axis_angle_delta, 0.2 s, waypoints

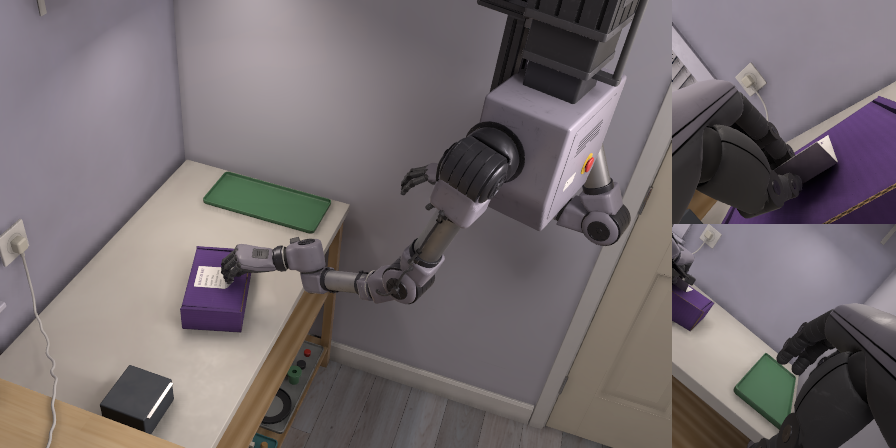R 337 -162 203, 46 25 -85, 73 43 53, 72, tips 15 3 125, 24 90 126, 5 91 126, -15 91 122, -37 90 109. L 586 320 98, 48 36 -80, -63 -49 -60, 0, tips 15 -39 123, 21 -51 126, 5 -52 125, -11 -48 122, -28 -48 109. Base. Camera -377 1254 1380, 44 -63 -64, -79 -61 7

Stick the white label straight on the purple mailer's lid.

right position: 0.0 0.0 0.0; gripper: 7.2; thumb: 0.0 0.0 0.0; index: 0.0 0.0 0.0; middle: 0.0 0.0 0.0; ring: 0.0 -0.1 0.0; little: 0.0 0.0 0.0
left position: 0.1 0.2 0.0; rotation: -0.55 0.83 -0.06 8.3; thumb: -0.1 0.0 0.0; index: 0.0 0.1 0.0; middle: 0.0 0.0 0.0; ring: 0.0 0.0 0.0; little: 0.0 -0.1 0.0
